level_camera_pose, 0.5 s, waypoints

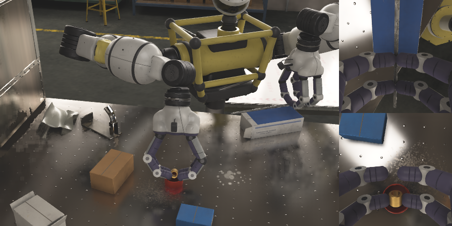R 24 841 1029, -4 90 -43, -100 0 8, 15, tips 29 -24 208, 29 16 206, -29 23 210, -29 -23 210. L 517 785 1434, 0 100 0, -30 0 95, 0, tips 29 12 211, 29 -12 211, -29 -12 211, -29 13 211. Camera 1938, 1 50 87, 100 -1 0
R506710507496590457400500508015t500500500i500500500m500500500r500500500 L629696608500600500470500595000t500500500i500500500m500500500r500500500

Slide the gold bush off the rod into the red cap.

R506710507496590457400500508040t500492502i500517504m500509501r500491501 Lt500487491i500523484m500520488r500478486
